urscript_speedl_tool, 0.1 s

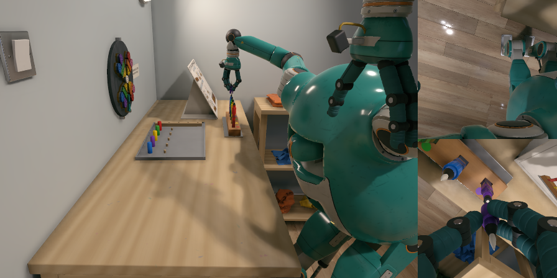R 112 272 1450, -1 100 4, -71 -3 71, 6, tips 0 -13 145, 12 8 146, -12 13 147. L 238 132 433, 0 100 0, -25 0 97, 126, tips 0 75 145, 12 -74 147, -12 -74 147. Base. Camera 441, 0 35 94, 100 0 0

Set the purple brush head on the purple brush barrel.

speedl(in_tool([0.004, -0.003, 0.009, 0.02, -0.06, 0.00]), a=5) # right
rq_move(255) # right
set_thumb([0.000, 0.000, 0.000]) # right
set_index([0.000, 0.000, 0.000]) # right
set_middle([0.000, 0.000, 0.000]) # right
speedl(in_tool([0.000, 0.000, 0.000, 0.00, 0.00, 0.00]), a=5) # left
rq_move(0) # left
set_thumb([0.000, 0.000, 0.000]) # left
set_index([0.000, 0.000, 0.000]) # left
set_middle([0.000, 0.000, 0.000]) # left
set_base([0.000, 0.000, 0.00])
